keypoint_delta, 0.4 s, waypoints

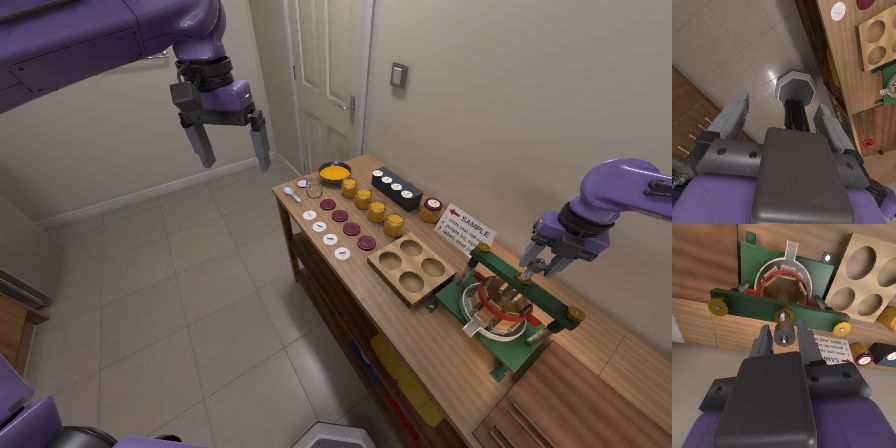R 435 433 306, 0 100 0, -82 0 57, 36. L -178 226 385, 0 100 0, 99 0 -11, 94. Base. Camera 709, 0 71 70, 100 0 0

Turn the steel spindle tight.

R499501499477500494525500507 L500500500
